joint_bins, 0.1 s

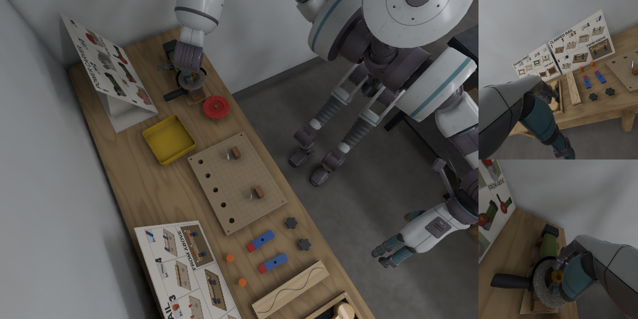R joints 8 132 6 116 -76 90 -21, 538 -524 977, -2 -1 -100, -58 -81 2, 31, tips 23 31 153, 34 81 154, 8 84 154. L joints 72 74 -4 133 77 -100 42, 551 382 1121, 0 0 -100, -100 0 0, 119, tips 21 14 152, 30 -130 154, 6 -130 154. Torso joints 358. Base. Camera 925 154 1868, -28 -27 -92, -72 69 1

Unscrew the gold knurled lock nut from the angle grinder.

141 122 119 140 103 117 101 35 128 128 128 128 128 128 128 128 128 129 128 127 128 128 128 128 255 128 128 128 128 128 128 128 128 128 128 128 128 128
